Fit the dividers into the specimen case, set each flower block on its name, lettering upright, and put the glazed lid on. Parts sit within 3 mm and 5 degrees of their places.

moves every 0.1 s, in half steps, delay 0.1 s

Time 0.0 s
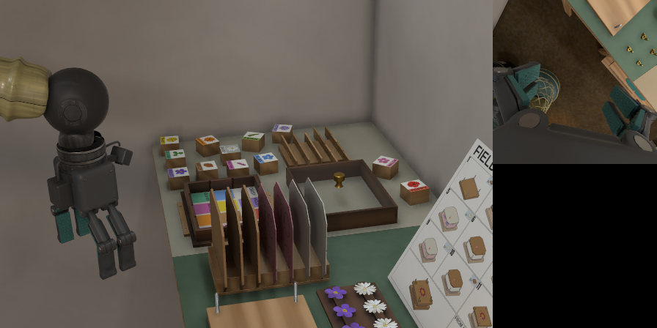C525 R443648491501600500563500422112e327563473

hold
R500496500
R500490500e500490500
R500480500e500478500
R499470502e500468500
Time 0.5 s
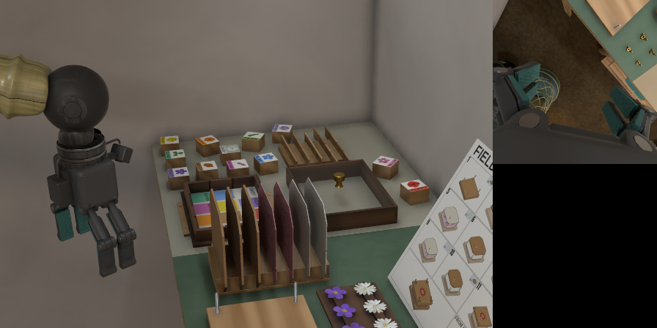C525 R443645491501600500563500422112e327561472

R499462502e500462500
R500454500e498458499
R498446499e497456498
R498448499e498458499
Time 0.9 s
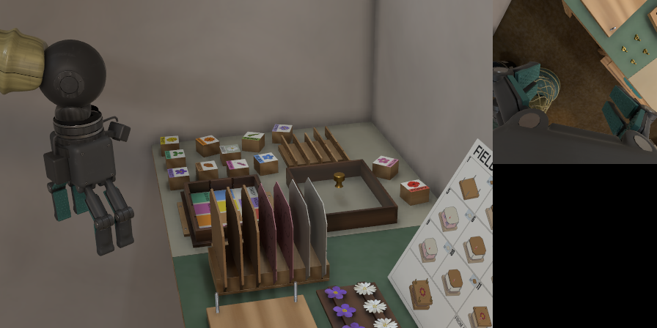C525 R443635491501600500563500422112e327552472

R499456502e500458500
R499462502e500458500
R500460500e500458500
R500456500e500458500
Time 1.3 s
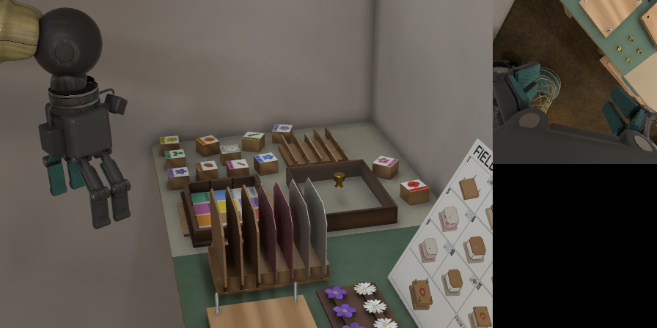C525 R443626491501600500563500422112e327543472

R500458500e500458500
R500460500e500458500
R500458500e500458500
R499458502e500458500
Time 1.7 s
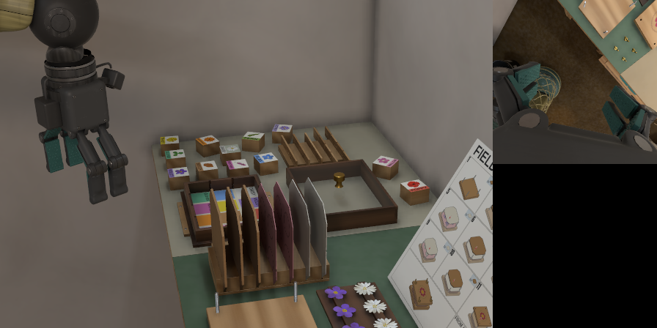C525 R443617491501600500563500422112e327534472

R497458501e500458500
R498458499e500458500
R500458500e500458500
R500458500e500458500
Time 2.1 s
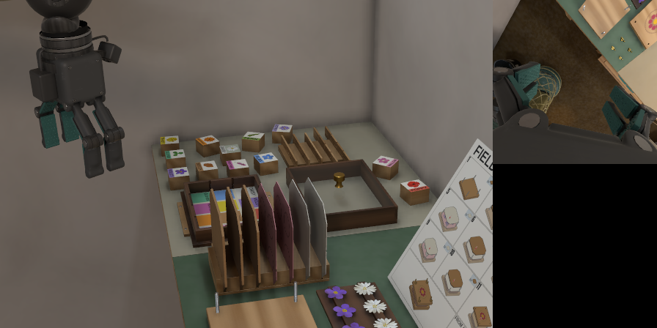C525 R443608491501600500563500422112e327525472

R500458500e500458500
R499460502e500458500
R499458502e500458500
R500458500e500458500
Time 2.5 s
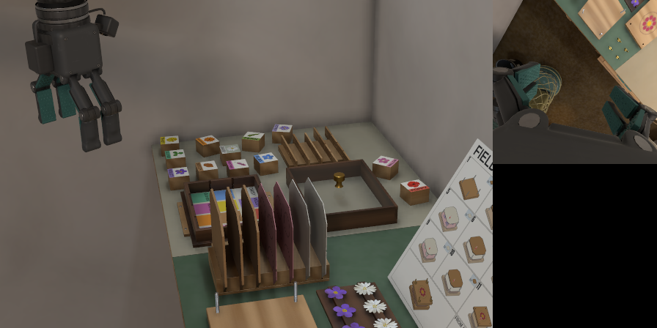C525 R443598491501600500563500422112e327516472

R500456500e500458500
R498460499e500458500
R498468499e501460503
R499478502e502468504
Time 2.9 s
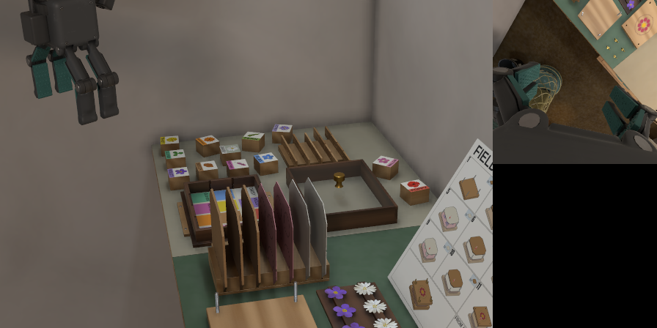C525 R443590491501600500563500422112e327507472

R499488502e502484501
hold
hold
R500498500
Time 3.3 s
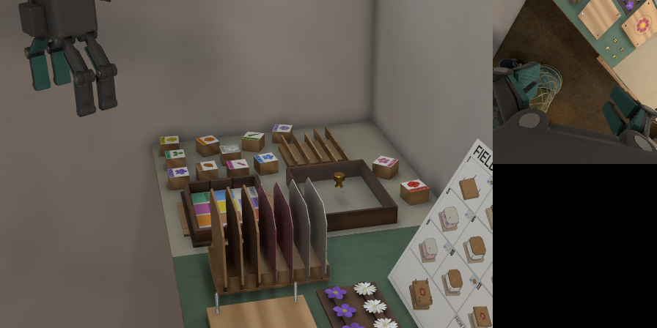C525 R443589491500600500563500422112e327505473

hold
hold
B502500500
B508500502
B517500503
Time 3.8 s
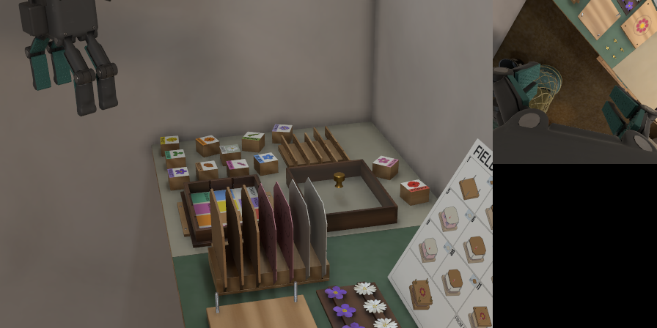C525 R443588492501600500563500422112e328505474

B526500505
B535500507
B543500509
B550500510
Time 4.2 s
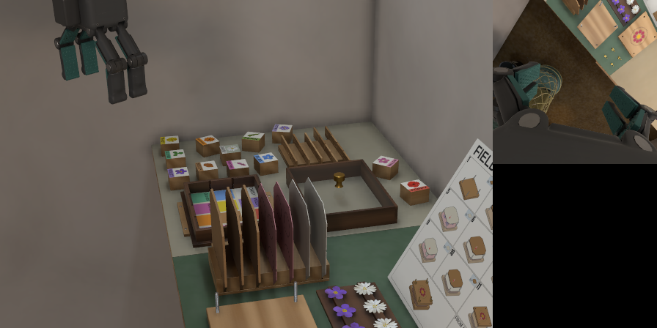C525 R454589504501600500564500423112e339505484

B556501511
B561501512
B565501511
B568501512
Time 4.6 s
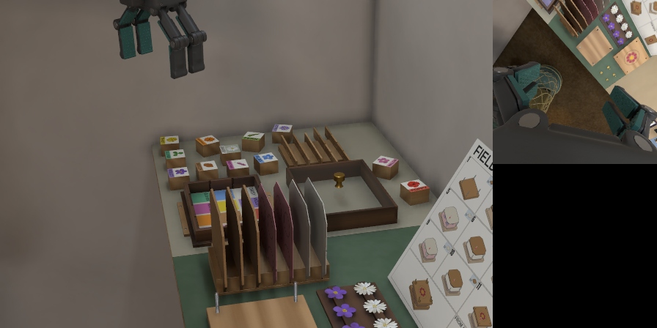C525 R473589528501600500567500426112e359505503

B570501513
B570501512
B568501512
B566501512
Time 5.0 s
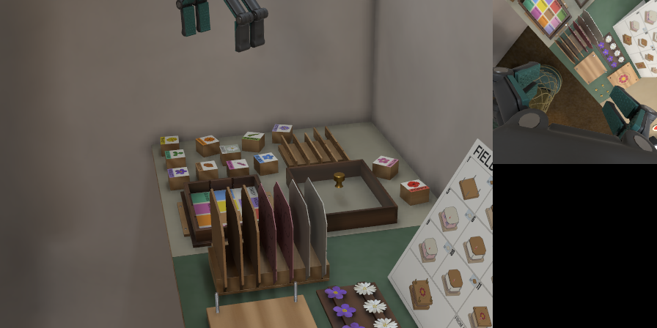C525 R494589556500600500570500428112e380505526

B562501511
B557501510
B552500509
B545500508
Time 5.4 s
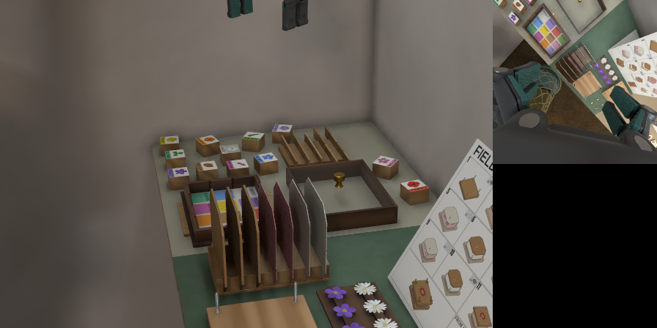C525 R510589579500600500572500431112e398505546

B537500508
B529500506
B520500504
B510500503
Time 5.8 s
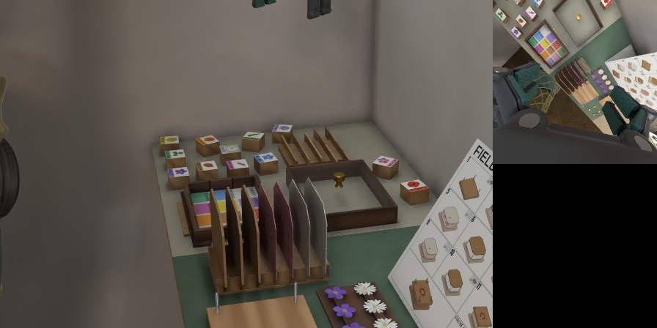C525 R518589592500600500573500432112e406505557

hold
hold
hold
hold
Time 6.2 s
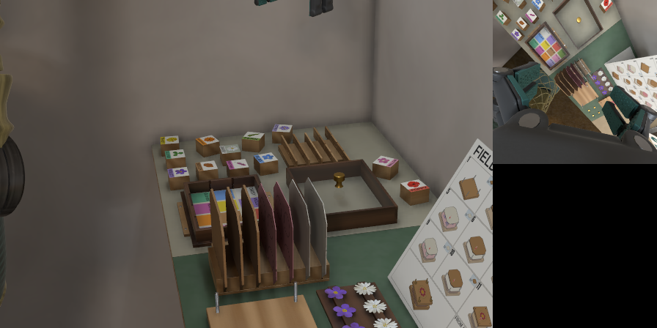C525 R518589592501600500573500432112e407505557

hold
hold
hold
R503514513500496500497
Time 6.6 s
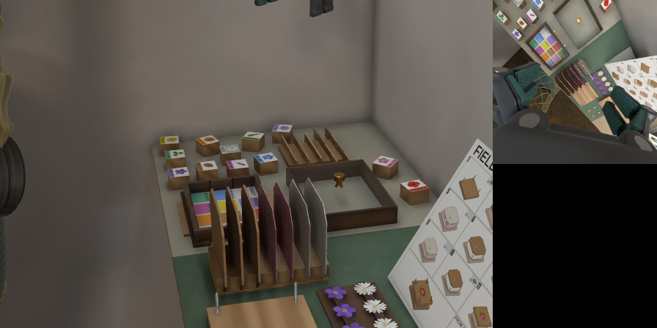C525 R518589592501600500573500432112e407505557

R507530529500492500489
R513550550500486500500
R517564564500482500492
R518574572500480500500
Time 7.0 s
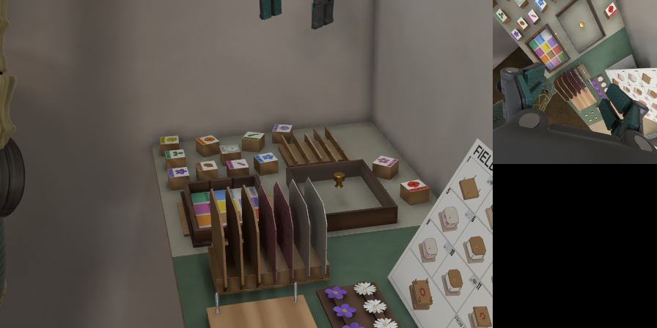C525 R521599602500600500580500439093e413507561

R518578575500478500491e548528542
R518580575501478498500e548532545
R518580575501478498491e551534542
R520578573501478498500e552536541
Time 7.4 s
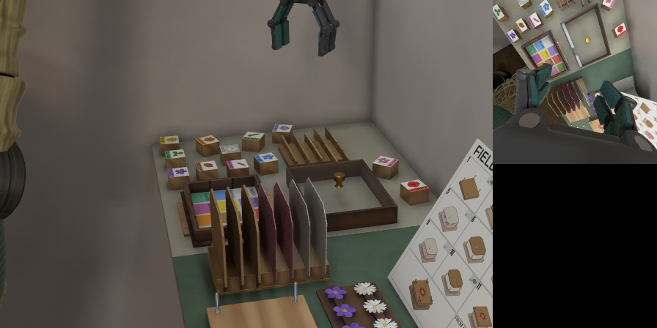C525 R525616618500600499588500453075e424514571

R521578575501478498492e554540542
R520578576501478498500e554544542
R518578575500478500492e552548543
R518580575502478501500e552552543
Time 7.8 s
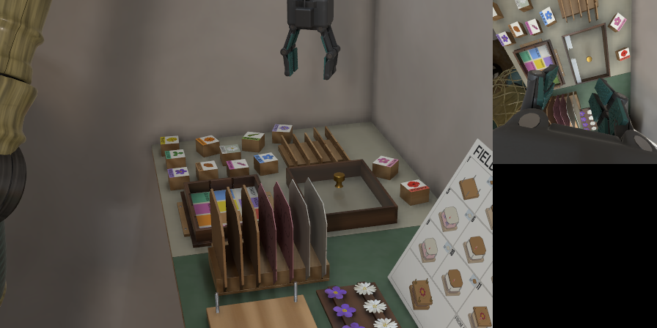C525 R529633635500600499595500469059e436524581

R520580576503478500491
R520580576501478498500
R521578575501478498492
R520578576501478498500
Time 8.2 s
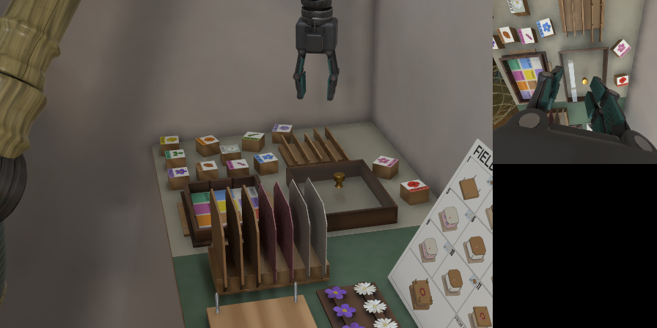C525 R533651651500600499599500485042e447537590

R521578575501480498492
R520580576501478498500
R518580575501478498491e540582543
R520580576503478500500e537588543
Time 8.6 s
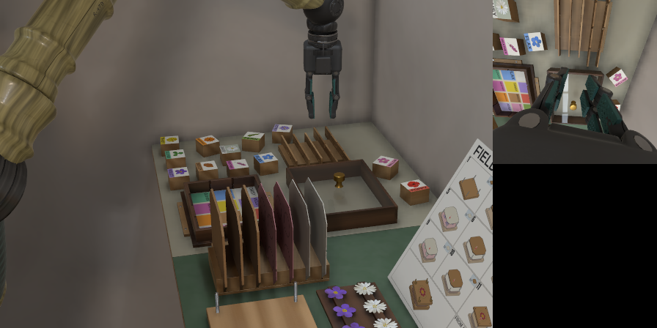C525 R538668668500600499600500501024e457554600

R520578576503478500494
R518572569501480498500
R515564560501482498500
R510550542501488498500
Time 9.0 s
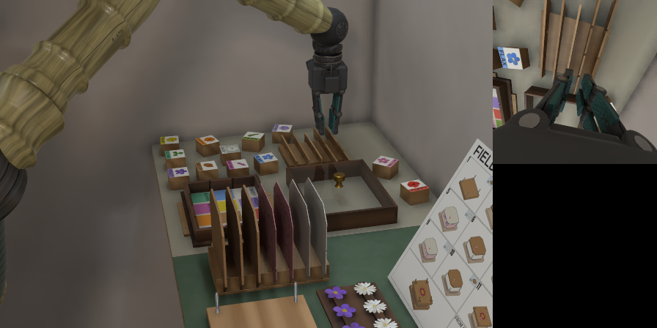C525 R542684683499600499599501516018e465574607

R505536522501494498500
R502522510
R500512503501498498497
hold
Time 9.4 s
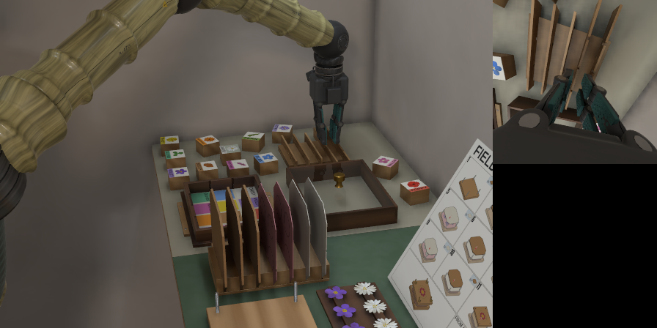C525 R542690686500600500598500519017e467580609

hold
hold
hold
hold
R499510502
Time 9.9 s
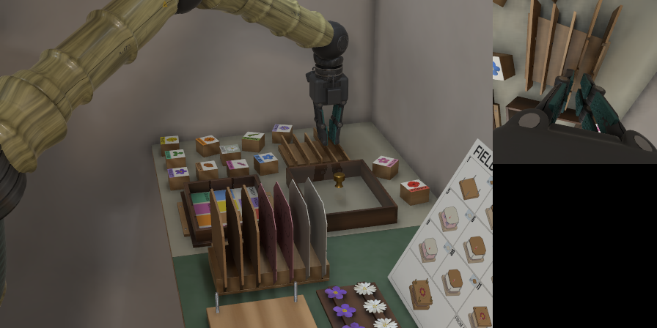C525 R542690686500600500598500519015e467580609

R497520503
R499528504
R500528503
R500522500500502500500
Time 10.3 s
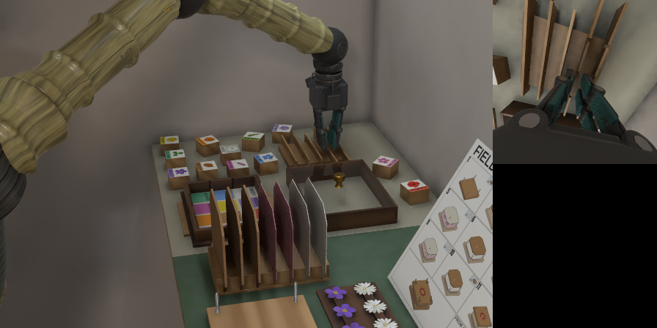C525 R542695687500600500598500519015e467584610

R498512499
R498506499
hold
hold
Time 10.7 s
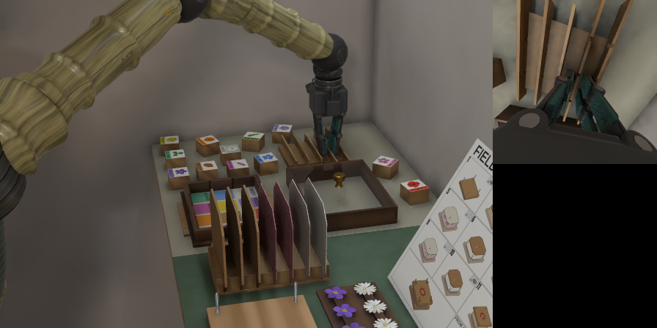C525 R542697687500600500598500519015e468585610

R500498500500500500485
hold
hold
hold
hold
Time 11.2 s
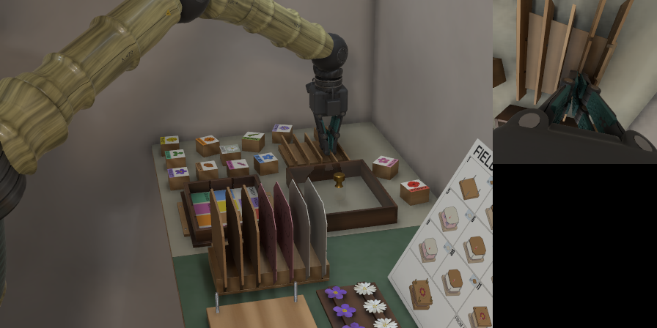C525 R542697687500600500598500519003e468585610

hold
R498490499
R497472497
R489452488
R477438471
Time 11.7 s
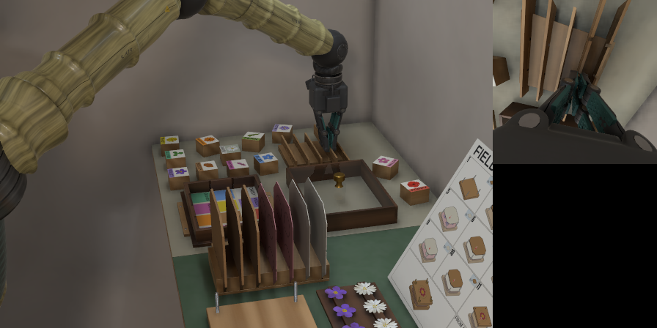C525 R541692686500600500598500518003e466580609

R461446450502500501500e467412478
R448466431e461406472
R438486418502500501500e463408467
R434496414e464414462
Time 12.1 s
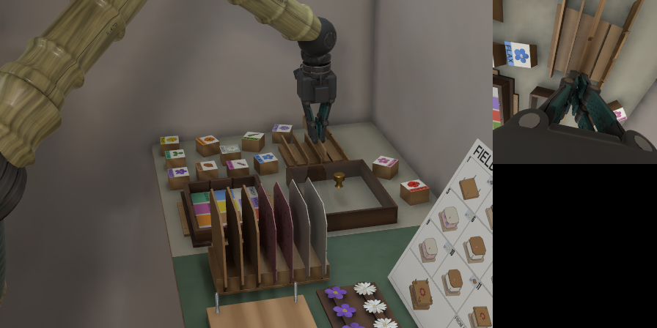C525 R531684672500600502598499518003e458559603

R432498410500500503500e468424460
R432500410500500503500e472430459
R433500411502500501500e476434457
R433500411502500501500e477438455
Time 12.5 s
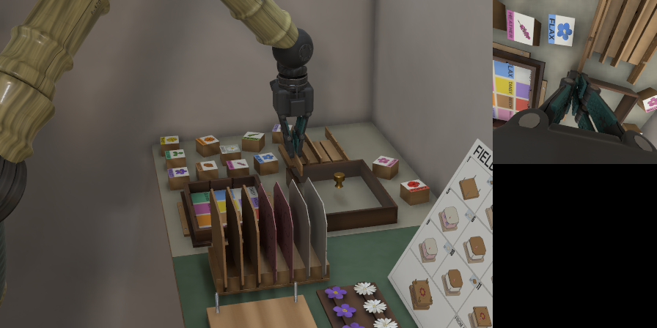C525 R517684652500600504598499518003e452543593

R433500411e480444455
R433500411500500503500e483448452
R435500412502500501500e486450452
R437500414502500501500e487454453
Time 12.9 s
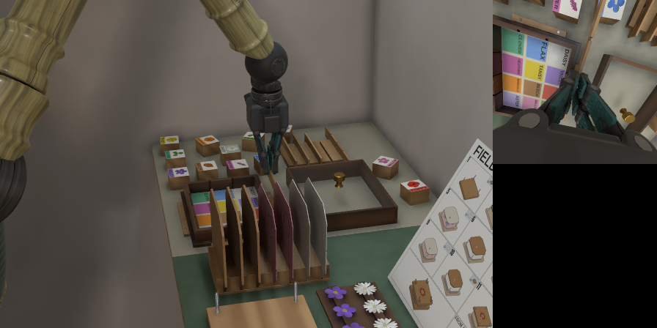C525 R503684632500600505598499518003e448531583

R442500423e492462457
R453502438500500503500e495474465
R470508457
R484514476
